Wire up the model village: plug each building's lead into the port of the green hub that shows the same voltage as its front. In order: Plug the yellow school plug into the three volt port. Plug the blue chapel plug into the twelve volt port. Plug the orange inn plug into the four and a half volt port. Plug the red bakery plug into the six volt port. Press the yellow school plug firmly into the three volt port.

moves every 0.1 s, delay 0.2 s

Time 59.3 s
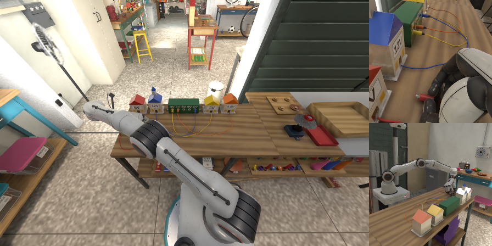C551 R429662388508589546599500483000t525551654i526578656m509562599r486557589l470557579e474585303

R524473510500499505500t501503499m500500496r500501496l500501497
R540489514500499505500t501504498i501496498m500500496r500501496l500501497
R549497510500499505500t501503499i501497499m500501497l500501498
R552498503500499505500t501504498i501496498m500501497r499502498l500501498
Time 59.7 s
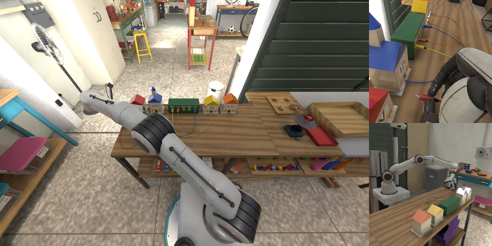C550 R433649391503588546599504485000t524551654i526579656m509562594r486558584l470558575e480574302

R552498498500499505500t501505498i501495498m500502498
R553498498500499504500t501506497i501494497r499502498
R552498499500499504500t501507497
R552498499499499504500i501493497r500501499
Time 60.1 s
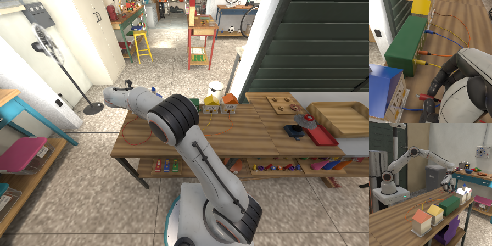C551 R455649394495588547598513487000t525551654i526579656m509563590r486560581l469559573e496555298

R553498499499499504500
R552499499500499504500t501508497
R551499499500499504500i501493497
R549500499500499504500
